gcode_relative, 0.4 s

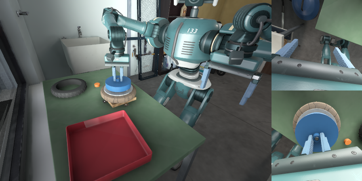R 448 -100 114, 0 -1 -100, 77 -63 0, 22. L 329 320 195, -2 1 -100, -1 -100 -1, 110. Base. Camera 781 415 412, -57 -64 -52, -76 65 3

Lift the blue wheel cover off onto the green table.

T1 G91 G1 X-8.3 Y-21.1 Z49.6 A0.1 B0.0 C-7.3 S16.0
